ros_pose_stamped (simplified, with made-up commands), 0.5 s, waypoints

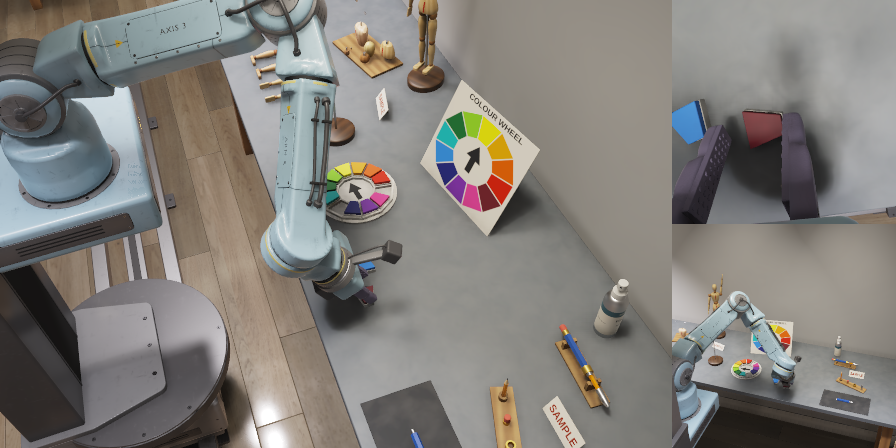R 462 -337 690, 50 -3 -86, -7 -100 -1, 39. Camera 271 -939 1576, 16 64 -75, 95 -32 -7
pose: {position: {x: 0.4622, y: -0.3370, z: 0.6897}, orientation: {x: 0.965, y: -0.034, z: 0.260, w: 0.006}}
gripper: {position: 0.0389}

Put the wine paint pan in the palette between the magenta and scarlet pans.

pose: {position: {x: 0.4622, y: -0.3345, z: 0.6719}, orientation: {x: 0.965, y: -0.030, z: 0.260, w: 0.008}}
